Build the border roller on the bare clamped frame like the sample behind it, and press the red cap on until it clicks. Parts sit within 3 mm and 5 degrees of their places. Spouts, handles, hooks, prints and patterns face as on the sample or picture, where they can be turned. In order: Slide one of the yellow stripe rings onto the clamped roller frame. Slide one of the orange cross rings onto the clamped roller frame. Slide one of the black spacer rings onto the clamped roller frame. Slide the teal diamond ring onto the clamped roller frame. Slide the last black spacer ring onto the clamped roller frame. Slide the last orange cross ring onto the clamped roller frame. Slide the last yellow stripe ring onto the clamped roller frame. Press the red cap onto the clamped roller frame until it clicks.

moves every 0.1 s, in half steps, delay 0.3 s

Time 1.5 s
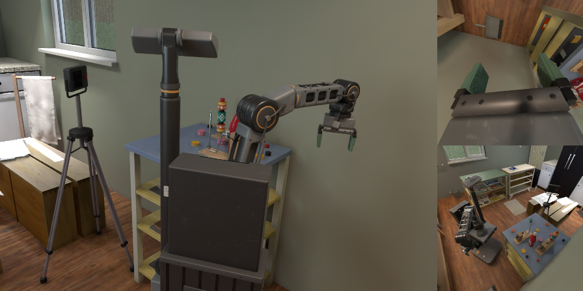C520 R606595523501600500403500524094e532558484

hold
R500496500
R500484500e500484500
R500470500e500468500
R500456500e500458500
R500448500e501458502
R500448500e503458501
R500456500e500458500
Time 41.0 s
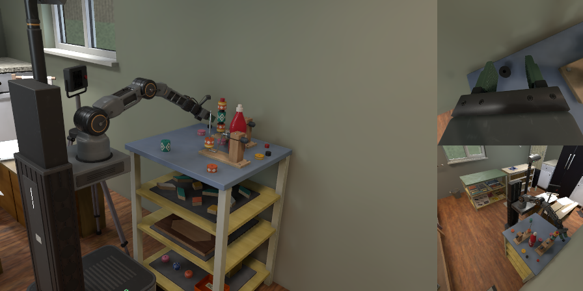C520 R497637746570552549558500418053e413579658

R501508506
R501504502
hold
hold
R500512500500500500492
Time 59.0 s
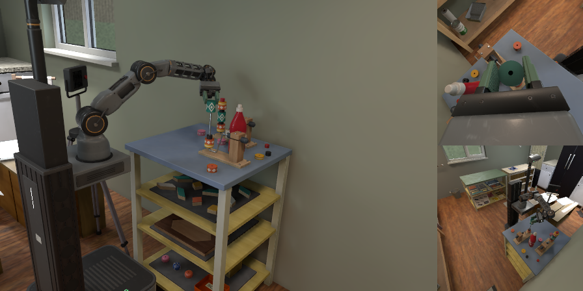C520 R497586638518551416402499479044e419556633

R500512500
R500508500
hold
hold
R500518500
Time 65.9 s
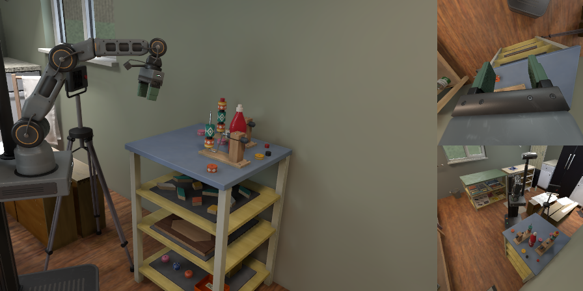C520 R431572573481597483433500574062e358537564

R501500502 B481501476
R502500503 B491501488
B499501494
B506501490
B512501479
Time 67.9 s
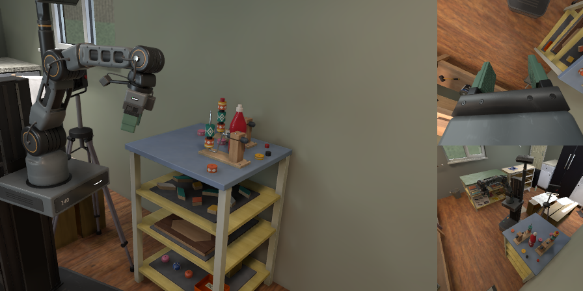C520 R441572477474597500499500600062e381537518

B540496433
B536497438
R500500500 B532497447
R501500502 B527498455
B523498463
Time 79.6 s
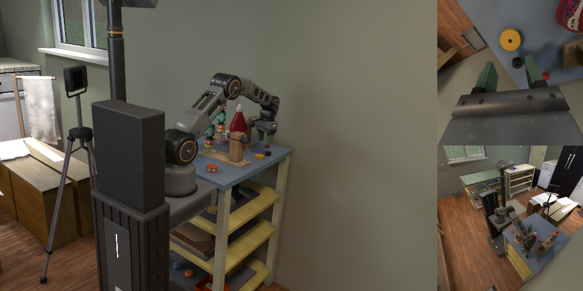C520 R565635638498600498444500583053e512558579

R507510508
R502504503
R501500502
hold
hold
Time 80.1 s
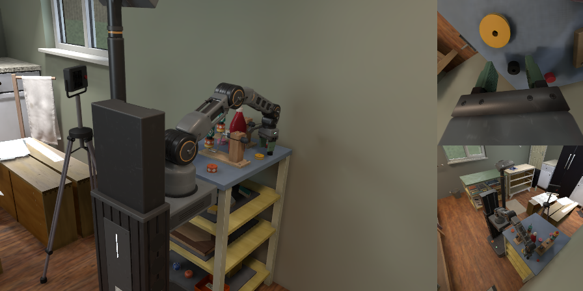C520 R569644644500600500448500585053e515567584

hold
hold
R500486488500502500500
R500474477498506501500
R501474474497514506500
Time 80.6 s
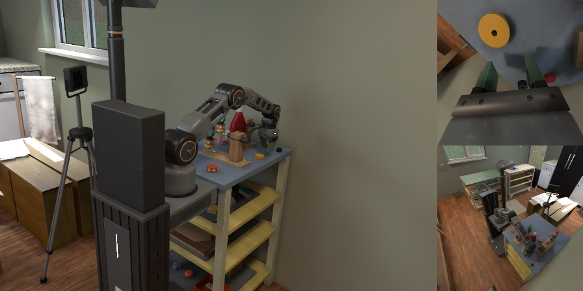C520 R569644644500600500448500585053e515568584

R501486481496524509500
R501492486494530510500
R498492485494534513500
R500494484495534515500
R501496486496534514500
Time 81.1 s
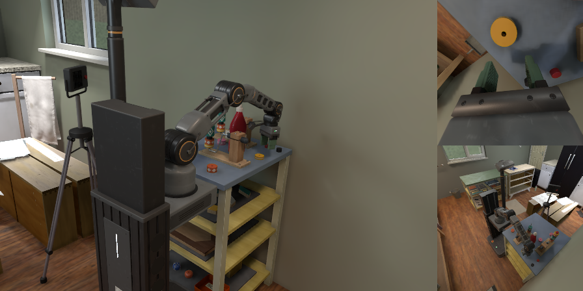C520 R569640639496600499457500590053e515565581

R502496487496536514500
R502494487497536515500
R502496487499534514500
R502496487501534513500
R504496486502534515500
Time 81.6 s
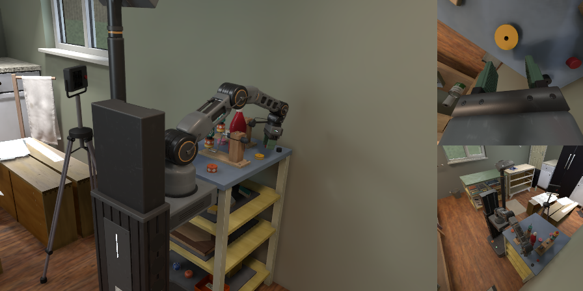C520 R569638636483599498487500599053e518567580

R505496485502534515500
R505496485502534515500
R505496488504534514500
R507498489505534513500
R513498490506534515500
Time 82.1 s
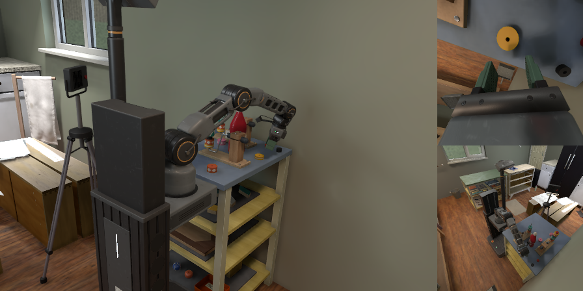C520 R570637632470595506519500598053e522567577

R514498501506534515500
R515500510508534514500
R513502518508534514500
R513500518510534513500
R512500521512534512500
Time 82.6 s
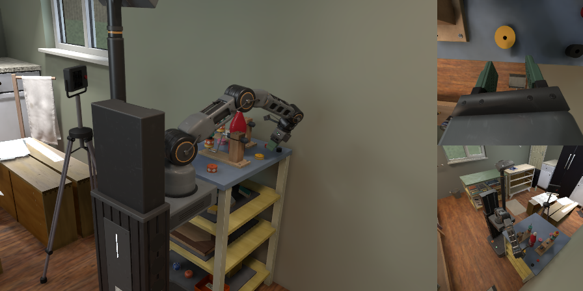C520 R572636630462590521549500587053e525567572

R509500520511536510500
R509500520511534510500
R509498520513534511500
R508498518515534510500
R508498518514534508500
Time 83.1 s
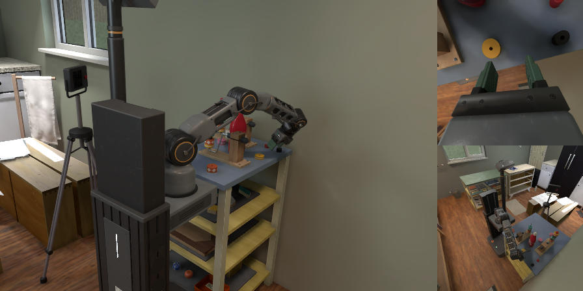C520 R575636635462583541574500568053e527568570

R508500518516534507500
R509500520516534507500
R508498518515532505500
R509498520516532504500
R511502523515530503500
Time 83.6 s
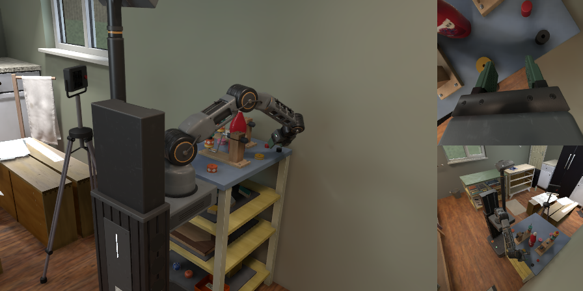C520 R578636640471573562591500542053e526565568

R514502531513526502500
R517506557
R522510580503506501500
R525516578
R522514561
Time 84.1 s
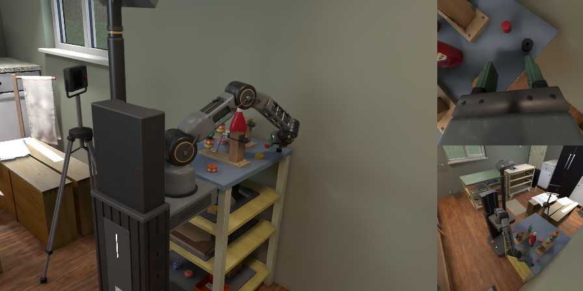C520 R581636646488563577599500515053e525563568

R517512541
R512510525
R509506511
R505502504
hold
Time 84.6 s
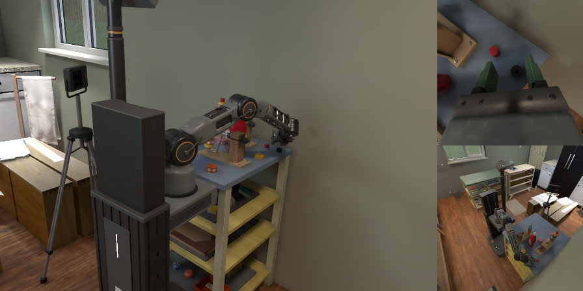C520 R586639663490562578599500512053e528578577

hold
hold
R502516499500500500491
R503532501
R503538501
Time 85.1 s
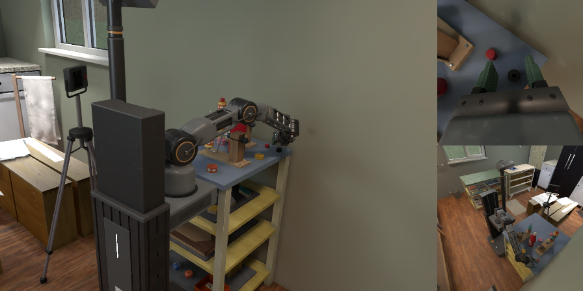C520 R587640665490562578599500512053e529581577

R502534499
R502520499
R500508500
hold
hold
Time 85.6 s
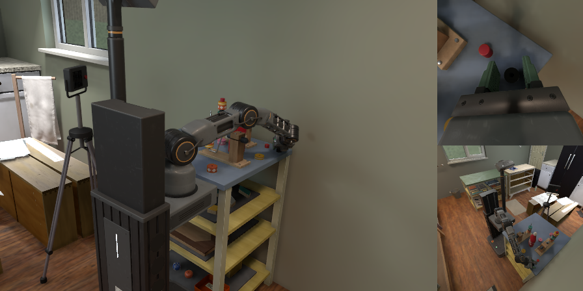C520 R588648665490562578599500512044e530585578

hold
hold
R500500500500500500475
hold
hold
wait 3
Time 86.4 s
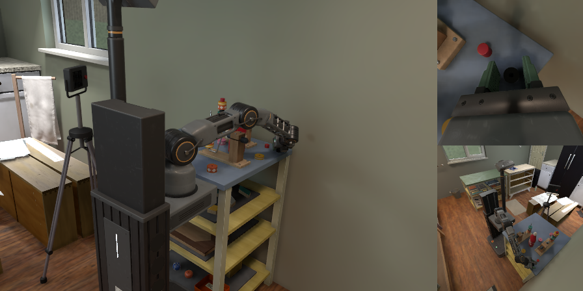C520 R588648665490562578599500512044e530586578

hold
hold
R499488498
R498466497
R485442486500494500500
R460430468500486500500
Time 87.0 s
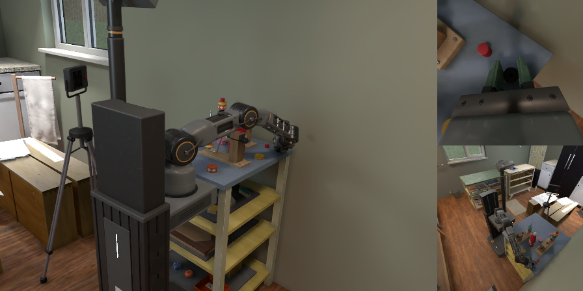C520 R588648665490562578599500512028e530586578

R439426455500476500500
R426430449500468500500
R417436446501462502500
R411438448501460502500
R408438450499460503500
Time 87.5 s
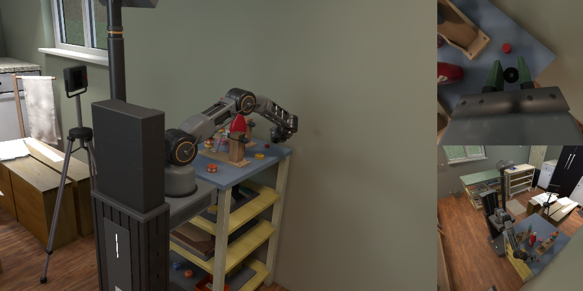C520 R579632658481561577597499524028e526570574

R405440454498460501500
R406442458500460500500
R403444462501460502500
R402444467499460503500
R398444472498460501500
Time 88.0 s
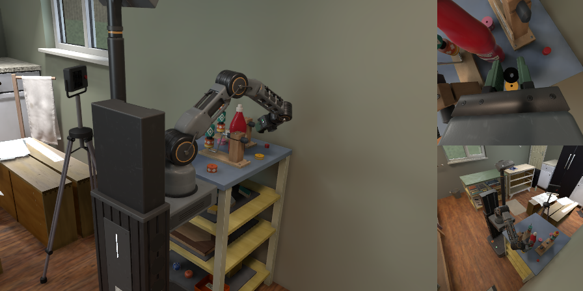C520 R555616645457561566583499555028e516552566

R396444478500460500500
R396444485500460500500
R398448493498462501500
R401452501498462501500
R409458507498466501500
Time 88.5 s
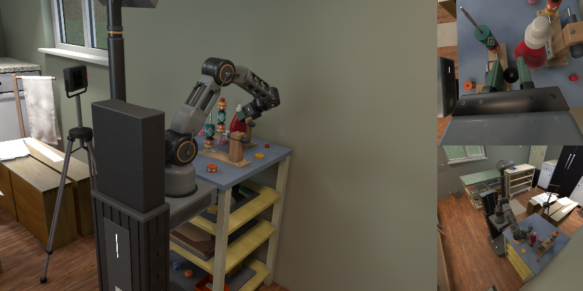C520 R529601637437561547559499581028e503541561

R422466513500474500500
R435474515500482500500
R445480516500488500500
R454486516
R464492514
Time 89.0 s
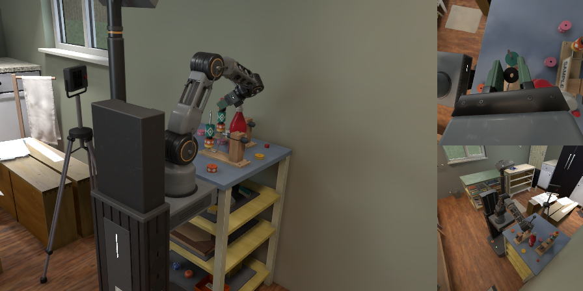C520 R505590638426562527534500594028e492536561

R470498508
R477504504
R485510502
R494512501
R498512501
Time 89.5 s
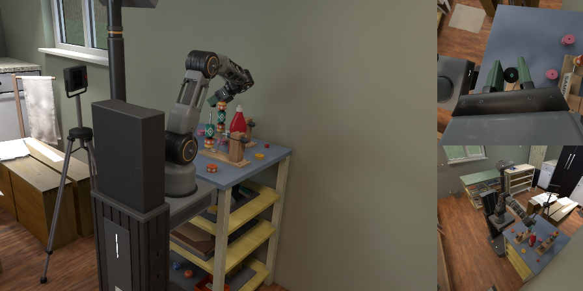C520 R494588642425562524530500595028e488535561

R500510500
R502506499
hold
hold
R500500500
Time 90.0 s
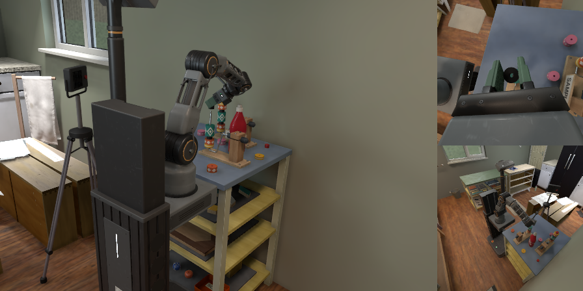C520 R493590642425562524531500595028e487535561

hold
R498502501
R497506502
R497510502
R498510501
R499510498
R499512498
R500512500
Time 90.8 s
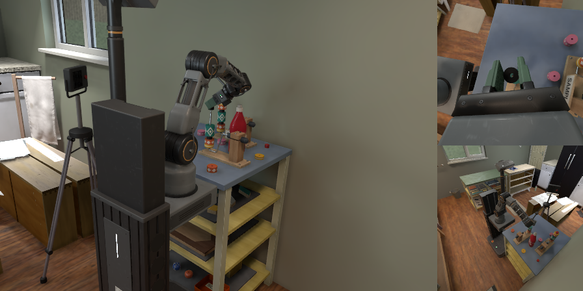C520 R493592642425562524531500595028e487535562

R501512502
R500510500
R500510500
R500512500
R500512500
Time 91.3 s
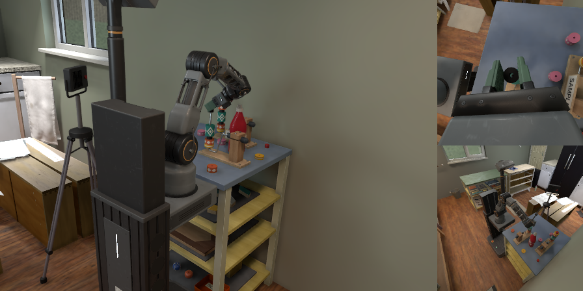C520 R493595642425562524531500595028e488536563

R500510500
hold
hold
hold
R500518500
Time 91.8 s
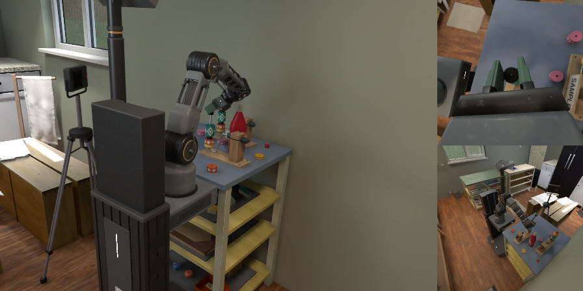C520 R493598642425562524531500595028e488536563

R500536500
R500550500
R500550500
R499542498
R499528498
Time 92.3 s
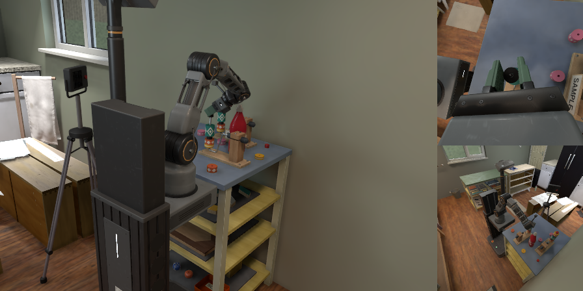C520 R493602642425562524531500595028e489537564

R500514500
hold
hold
hold
R499498498500500500534
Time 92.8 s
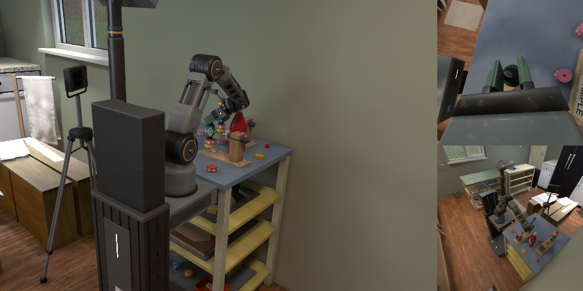C520 R493611642425562524531500595028e491539567

hold
hold
R500500500
hold
hold
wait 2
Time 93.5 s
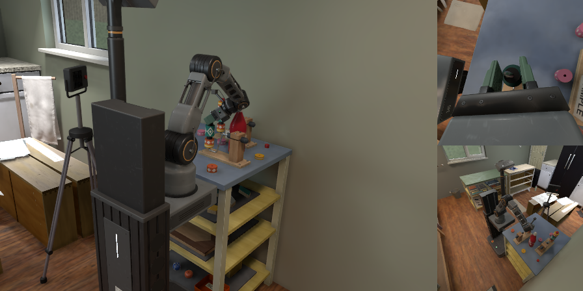C520 R493611642425562524531500595039e491539567

hold
hold
R510492497
R527480491
R545466478498496497500
R560456464497492490500
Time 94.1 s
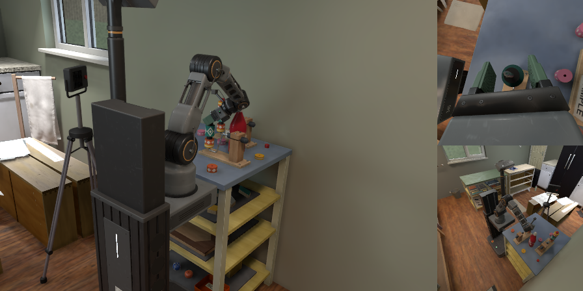C520 R493611642425562524531500595062e491539567

R554462442496486481500
R532482421495482475500
R508510407494480474500
R491536406494478471500
R483556408496478470500
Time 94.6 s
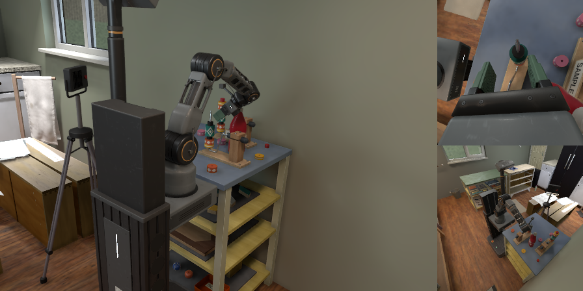C520 R505602632430569517524500597062e492537563

R479568413496478470500
R480576419498478469500
R481580425498476469500
R484582430501478469500
R487584434501478469500
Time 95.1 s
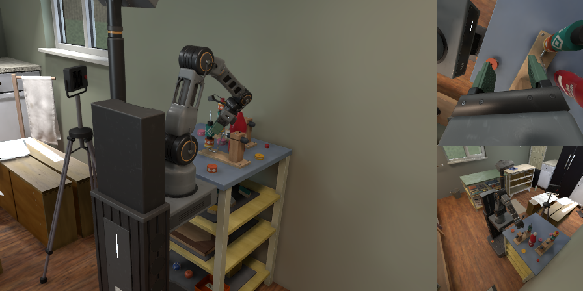C520 R502615608449586503505500600062e483531550

R490576443502482476500
R494564457502488483500
R497546472
R499530482
R498518489
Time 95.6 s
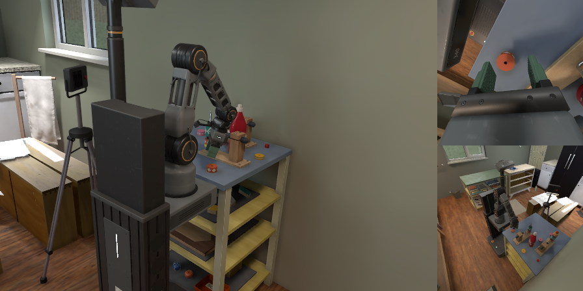C520 R498636592472596497487500599062e477529544

R499510494
hold
hold
hold
R501514502
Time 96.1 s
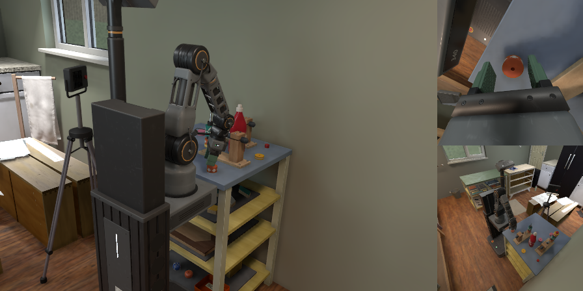C520 R498642588474597496486500599062e479529546

R499530503
R499536503
R498532501
R500518500
R500506500
hold
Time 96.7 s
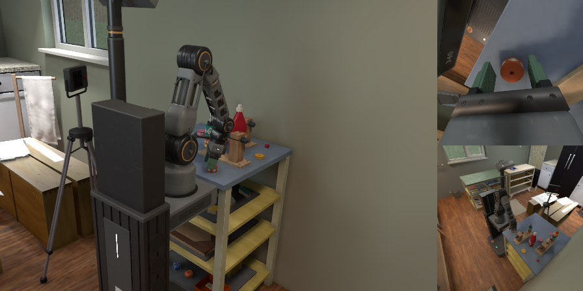C520 R498647588474596496486500599062e482530550

hold
R500500500500500500474
hold
hold
hold
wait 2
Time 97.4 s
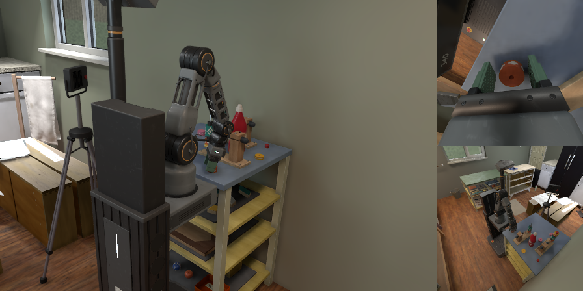C520 R498650588474597496486500599062e483531552

hold
hold
R501486502
R500462504
R497436515500506500500
R494416534500516500500
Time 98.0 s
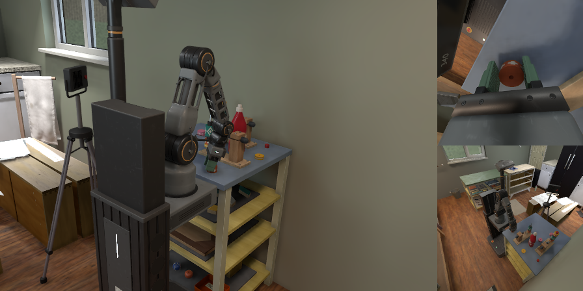C520 R498650588474597496486500599044e483531552

R494408552500524500500
R492406565500530500500
R492408570500534500500
R491410572500534500500
R494412576500534500500
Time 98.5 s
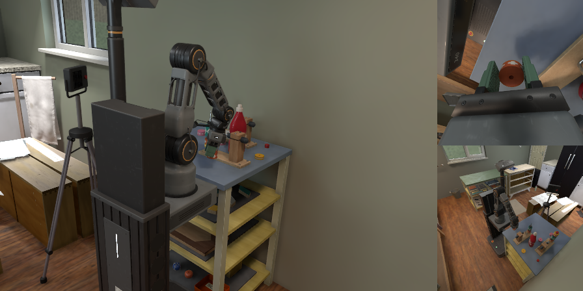C520 R497632595474597499496500600044e475528542

R493416578500534500500
R495420577501532502500
R495424577501528502500
R496432572500520500500
R496444565500510500500
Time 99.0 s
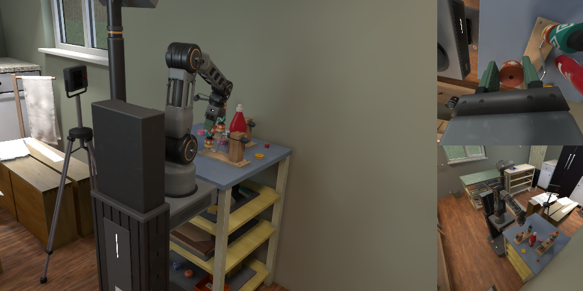C520 R495608614476597507526500596044e473528540

R496454556
R497464550
R497476546
R498486540
R499498533
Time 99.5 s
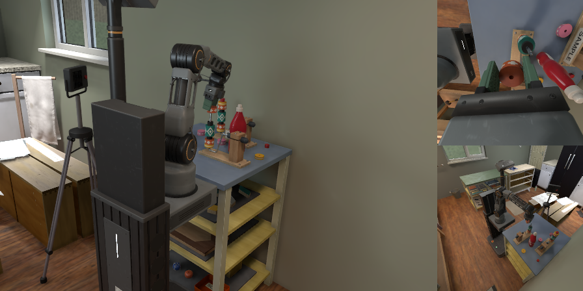C520 R494591632476597510541500591044e476529549

R498510524
R499516514
R500516507
R501512502
R500510500
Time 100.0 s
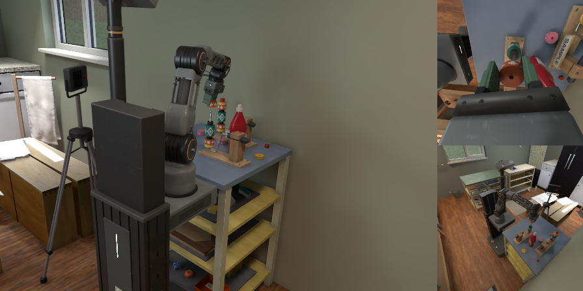C520 R493589642476597510540500592044e478532557

hold
hold
R502500499
hold
hold
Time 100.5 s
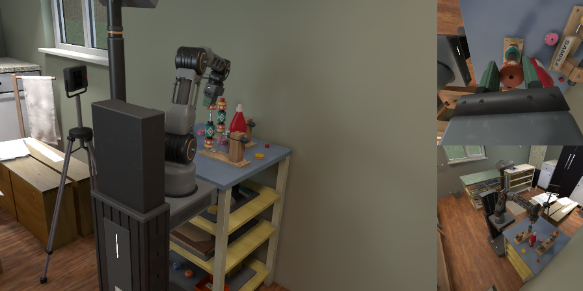C520 R493592643476597510540500592044e478532558

R499502498
R497506499
R497508499
R500510500
R500512500
R500512500
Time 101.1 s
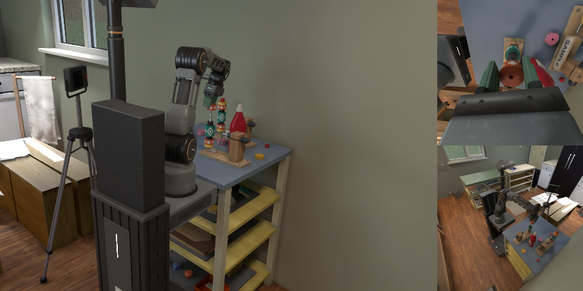C520 R493592643476597510540500592044e478532558

R500512500
R500512500
R500512500
R500510500
R500510500
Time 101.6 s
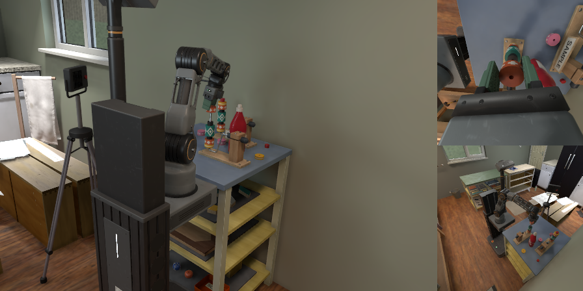C520 R493595643476597510540500592044e478532558

R500512500
R502510499
hold
hold
hold
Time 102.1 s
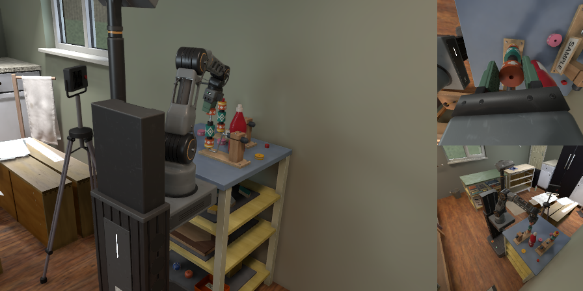C520 R493599643476597510540500592044e478533559

R500512500
R500524500
R500532500
R499532498
R499526498
R502518499
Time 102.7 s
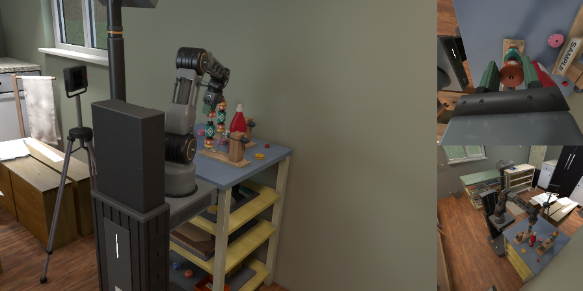C520 R493602643476597510540500592044e478533560

R502508499
hold
hold
R500500500500500500518
hold
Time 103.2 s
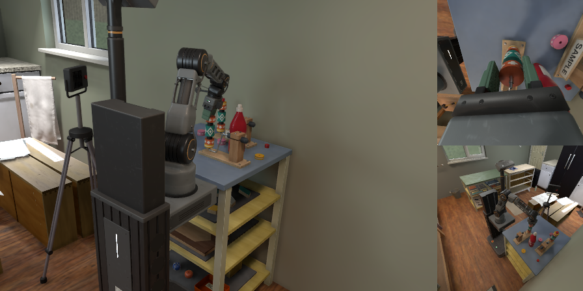C520 R493607643476597511540500592044e479533561

hold
hold
hold
hold
R503498498
R520490491
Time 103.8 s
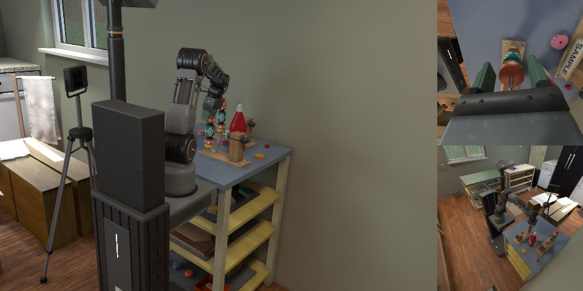C520 R493607643476597511540500592062e479533561

R540478481
R564466474
R583460467500498500500
R594462466500492500500
R599468467500484500500
R603484474500480500500
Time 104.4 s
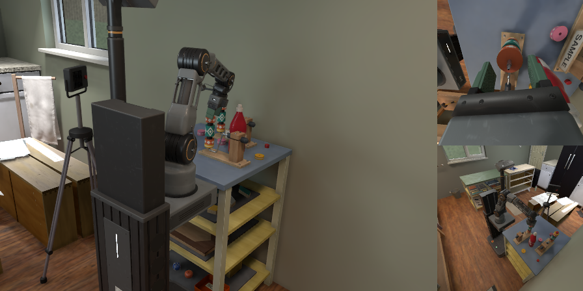C520 R501603639476597511540500592062e480533559

R604504480500476500500
R598532489499476498500
R589556497499476498500
R574578503500476500500
R562590507500476500500
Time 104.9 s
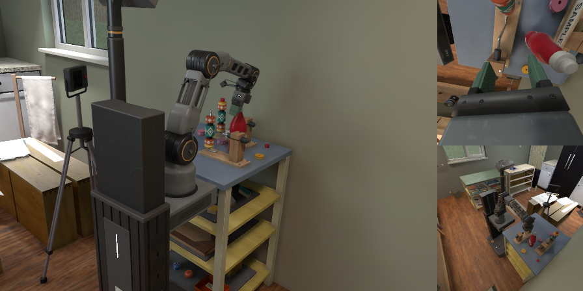C520 R527597631475596508527500596062e490535561

R552598509500476500500
R545600509499476498500
R539602507499476498500
R533598509502478499500
R526584505502484499500
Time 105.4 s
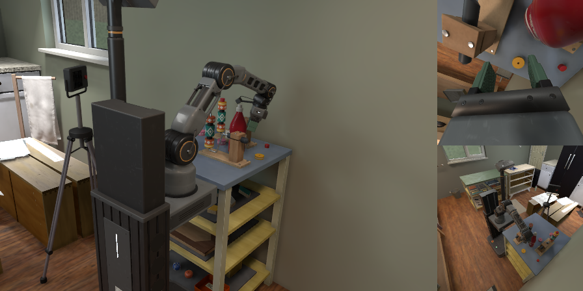C520 R546617632473596501505500600062e504547571

R520566502500490500500
R513544502
R508528502
R505514501
R504508500
